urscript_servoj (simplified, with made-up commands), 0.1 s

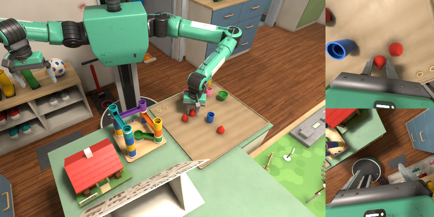R joints 142 66 -120 117 -64 98 -133, 451 -352 1071, 0 0 -100, 0 -100 0, 110. L joints 84 62 -96 113 83 -80 29, 516 317 789, 0 0 -100, -40 -92 0, 36. Torso joints 529. Base. Camera 1192 1 1561, -68 15 -71, 23 97 -1
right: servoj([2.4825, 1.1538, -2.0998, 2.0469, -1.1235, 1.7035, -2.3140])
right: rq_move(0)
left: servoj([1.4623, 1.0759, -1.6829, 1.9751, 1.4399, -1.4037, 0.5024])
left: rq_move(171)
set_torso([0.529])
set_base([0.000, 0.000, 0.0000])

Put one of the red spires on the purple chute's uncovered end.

left: servoj([1.4745, 1.0806, -1.6729, 1.9835, 1.4525, -1.4211, 0.5037])
left: rq_move(195)
set_base([0.000, 0.000, -0.0001])
